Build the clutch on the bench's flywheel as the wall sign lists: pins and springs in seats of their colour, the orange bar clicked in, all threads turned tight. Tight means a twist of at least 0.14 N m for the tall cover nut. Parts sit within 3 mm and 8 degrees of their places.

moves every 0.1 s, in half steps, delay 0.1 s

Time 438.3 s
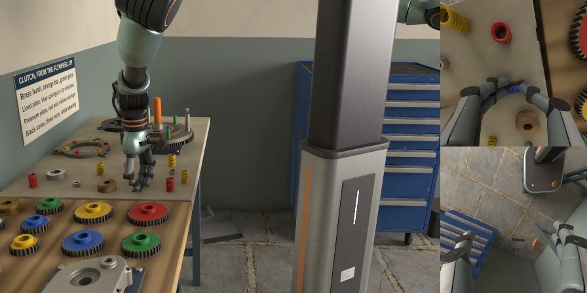C519 R602558616500600500411500454126t500425646i512574647m488574647e667503571 L449610495502600503465503406016t500518645i512487645m488482647e470498439

L502492500
L500482502500502500500m500509497
L499470518500512500500i500501500m500510497
L497462540500526500500
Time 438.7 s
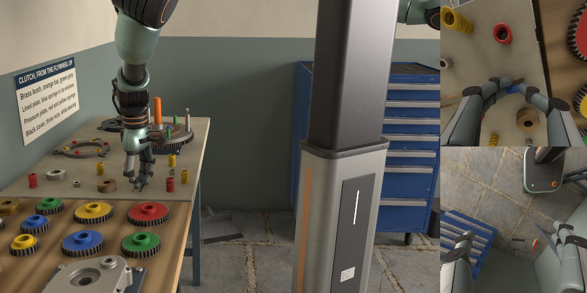C519 R602558616500600500411500454126t500425646i512574647m488574647e667503571 L449608496502600503463503407013t500516645i512490645m488482647e468497439

L494460566500542500500
L495462586500554500500
L500464600500560500500
L504464606500562500500
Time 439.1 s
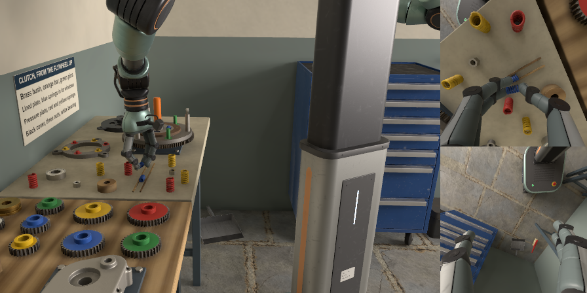C519 R602558616500600500411500454126t500425646i512574647m488574647e667503571 L448600510503600502436503423013t500517645i512490645m488482647e465499443

L508466606500562500500
L510468604500562500500
L514470602500562500500
L516470603500562500500
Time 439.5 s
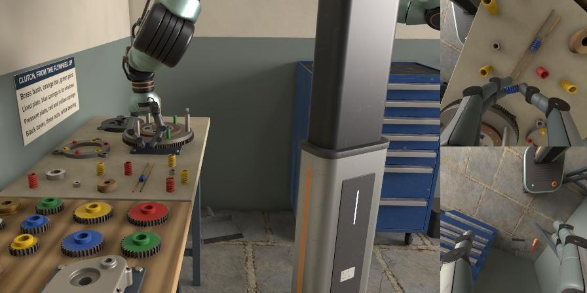C519 R602558616500600500411500454126t500425646i512574647m488574647e667503571 L449593532503600501409503458013t500517645i512490645m488482647e472516456

L518466603500562500500t500494498m500511496
L518466603500562500500
L506474600500562502500
L494482598502560502500
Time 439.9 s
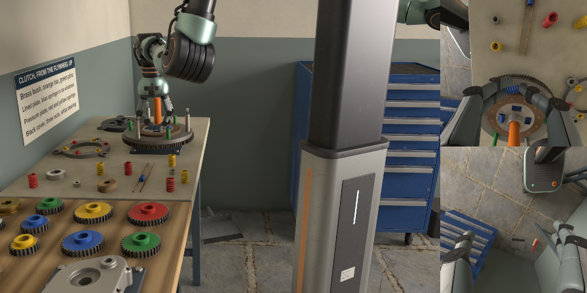C519 R602558616500600500411500454126t500425646i512574647m488574647e667503571 L453587554504600499400504501013t500517645i512490645m488482647e482529479

L481492581500550500500
L478498557500536500500
L483500529502520500500
L494500506502506500500
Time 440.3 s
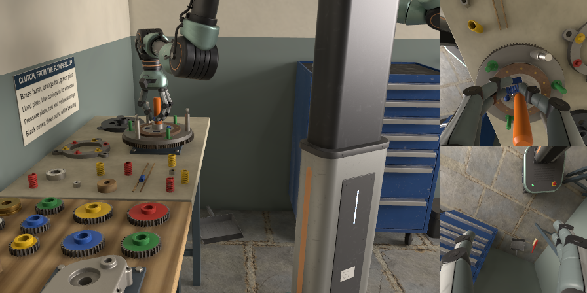C519 R602558617500600500411500454126t500425646i512574647m488574647e667503571 L449586570503600498406504533013t500517645i512490645m488482647e484532499

hold
hold
hold
hold
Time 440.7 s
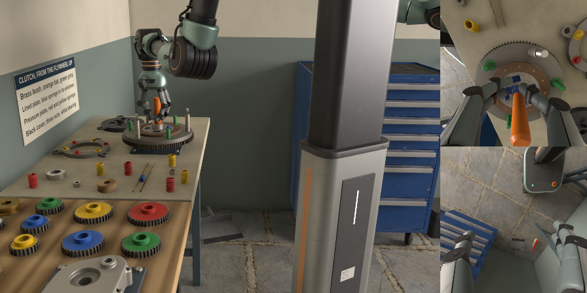C519 R602558616500600500411500454126t500425646i512574647m488574647e667503571 L449586570503600499406503534013t500517645i512490645m488482647e484532501

L498500498
L498500496
hold
hold
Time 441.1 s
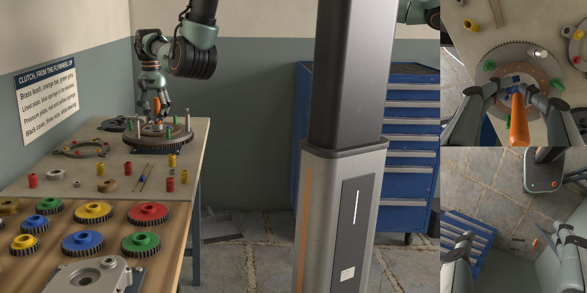C519 R602558616500600500411500454126t500425646i512574647m488574647e667503571 L449586570503600499406503534013t500517645i512490645m488482647e483532500

hold
hold
L498524498500502502500
L496546496500504504500
L498546496500504502500
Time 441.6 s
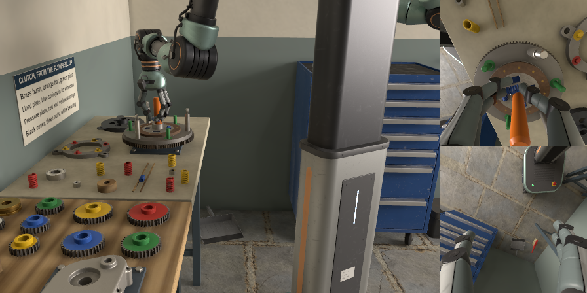C519 R602558616500600500411500454126t500425646i512574647m488574647e667503571 L449588570503600499406503535013t500517645i512490645m488482647e484532500

L500526498
L500510498
hold
L500498498
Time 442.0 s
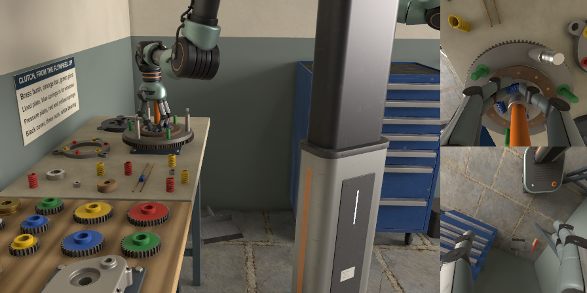C519 R602558616500600500411500454126t500425646i512574647m488574647e667503571 L448595570502600498407502536013t500517645i512490645m488482647e485532501

hold
Lt500496499m500509497
Lt500499500m500503499
Lt500501500i500499500m500499500
Lt500502500i500498500m500498500
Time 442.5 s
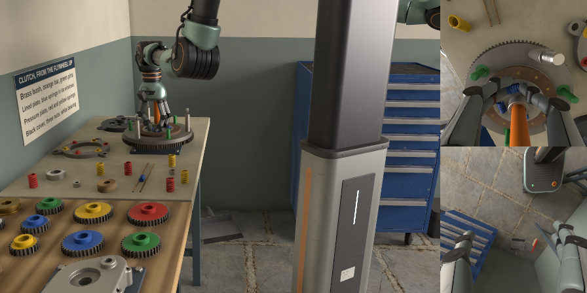C519 R602558616500600500411500454126t500425646i512574647m488574647e667503571 L448595570502600498407502536015t500518645i512490645m488482647e485532501

Lt500503499i500496500m500497500
Lt500503500i500496501m500497500
Lt500502500i500494501
Li500493501m500499500
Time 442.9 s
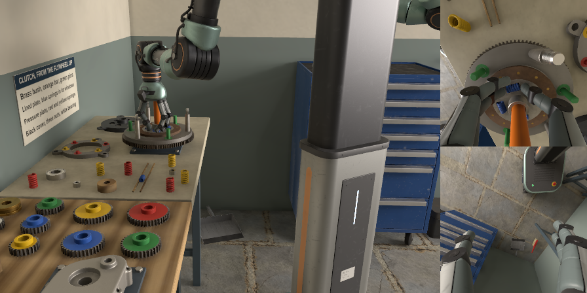C519 R602558616500600500411500454126t500425646i512574647m488574647e667503571 L448595570502600499407502536021t500521645i512487645m488478647e485532501

L500496498t500501500i500494501
L500482498i500496501
L502468494500498500500t500503501i500495501m500499500
L511462482500488500500t500503500
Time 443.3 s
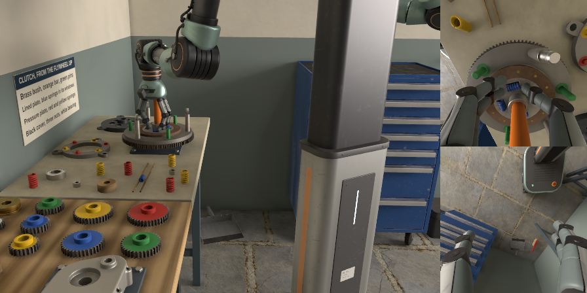C519 R602558616500600500411500454126t500425646i512574647m488574647e667503571 L448592570502600499407502536026t500522645i512480646m488478647e485532501

L521466463500476500500t500502500
L528476439500460500500
L527486419500446500500
L517500411500438500500
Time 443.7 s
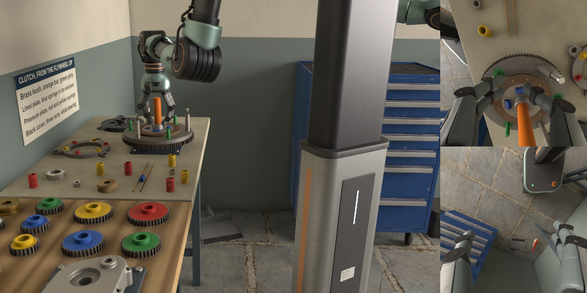C519 R602558616500600500411500454126t500425646i512574647m488574647e667503571 L453586561502600499401502515030t500524645i512477647m488477647e486532492

L503512412500436498500
L493522416500438498500
L489526416502436498500
L489530418502438500500
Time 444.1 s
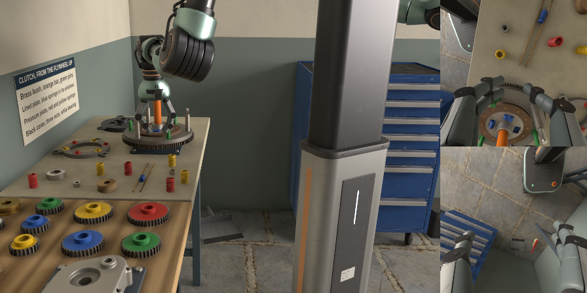C519 R602558616500600500411500454126t500425646i512574647m488574647e667503571 L453589543502600500404502471030t500524645i512477647m488477647e482527472

L491534414500436500500
L493534416500436500500
L493534416500436500500
L491534412500436500500
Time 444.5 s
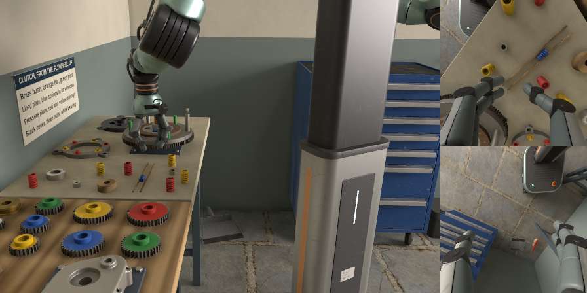C519 R602558616500600500411500454126t500425646i512574647m488574647e667503571 L451596526502600501427502431030t500524645i512477647m488477647e475516455

L491534418502440500500
L491528430502448500500
L494520448500460500500
L497510470500478500500
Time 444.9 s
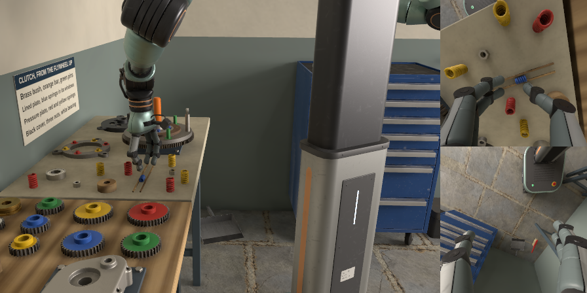C519 R602558616500600500411500454126t500425646i512574647m488574647e667503571 L450603510501600503460503408030t500524645i512477647m488477647e470505445

L500504488500492500500
hold
hold
hold
hold
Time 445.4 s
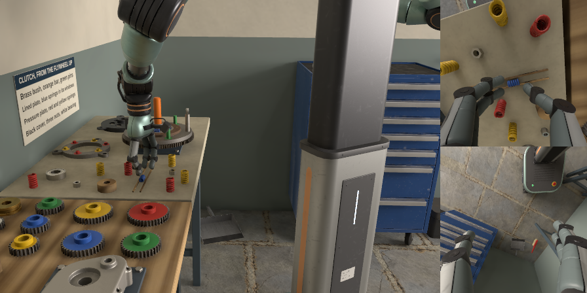C519 R602558616500600500411500454126t500425646i512574647m488574647e667503571 L449604508501600503466503406030t500524645i512477647m488477647e470503443

L502498500
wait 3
L500512500500504500500
L500522500500508500500
L502526500500508500500
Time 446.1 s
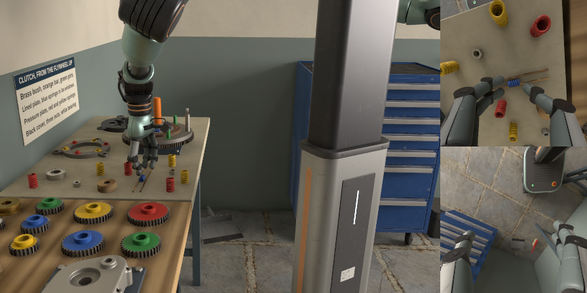C519 R602558616500600500411500454126t500425646i512574647m488574647e667503571 L449605508501600503465503406030t500524645i512477647m488477647e470503443

L502522500
L500516500
L500510500t500496500i500504500m500505499
Lt500490500i500510500m500506499
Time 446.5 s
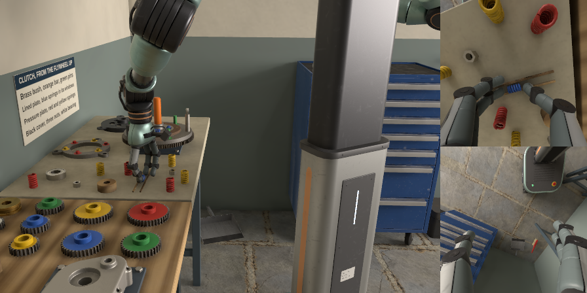C519 R602558616500600500411500454126t500425646i512574647m488574647e667503571 L450610508501600503462503408030t500524645i512477647m488477647e474508445

Li500505500m500506500
Lt500495500i500506500m500505500
Li500501499m500502499
Lt500497498i500503499m500505498
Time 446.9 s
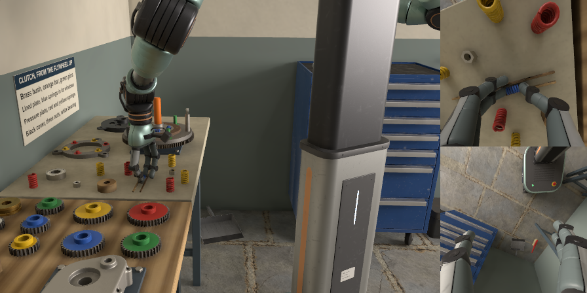C519 R602558616500600500411500454126t500425646i512574647m488574647e667503571 L450610508501600503462503407018t500517646i512484647m488481647e475508446

Lt500493497i500505498m500507497
Lt500492497
Li500504499m500508498
L500492498
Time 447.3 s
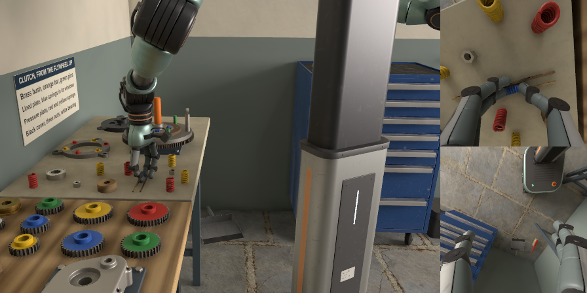C519 R602558616500600500411500454126t500425646i512574647m488574647e667503571 L450610508501600503462503407014t500516645i512488645m488481647e475508446

L500480500500496500500i500502499m500509497
L496464510500484500500m500510497
L493452522500468500500
L487446536500452500500
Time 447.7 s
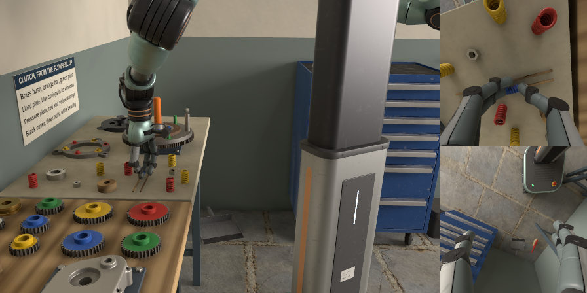C519 R602558616500600500411500454126t500425646i512574647m488574647e667503571 L449607509501600503466503406013t500516645i512491644m488481647e472506445

L486448543500444500500
L482456547500440500500
L482462547500438500500
L478468551500436500500
